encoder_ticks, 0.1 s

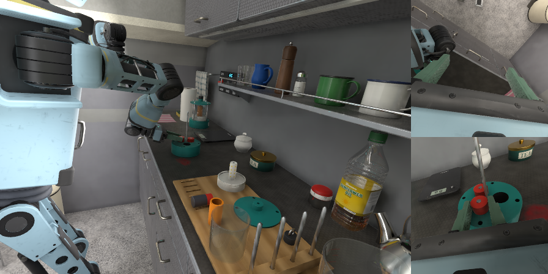R joints 97 -10 -133 89 33 -104 -38, 505 -32 66, 87 -41 -28, -42 -91 1, 32. L joints 117 48 -83 131 -70 97 -95, 310 179 288, 0 0 -100, 0 100 0, 110. Torso joints 499. Base. Camera -44 -810 402, 64 70 -32, 75 -66 8
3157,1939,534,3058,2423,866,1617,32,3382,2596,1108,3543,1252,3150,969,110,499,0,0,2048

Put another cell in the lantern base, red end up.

3158,1939,535,3058,2424,867,1616,47,3381,2596,1108,3542,1251,3150,969,110,499,0,0,2048
